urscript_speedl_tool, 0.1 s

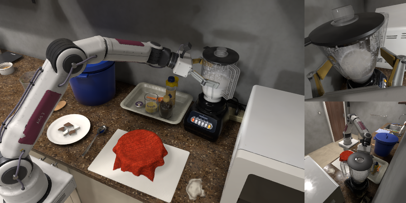R 256 521 818, 94 34 -6, -6 1 -100, 144. Camera 807, -1 63 78, 100 1 0

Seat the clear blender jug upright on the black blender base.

speedl(in_tool([0.009, 0.002, -0.171, 0.00, 0.00, 0.00]), a=5)
rq_move(0)
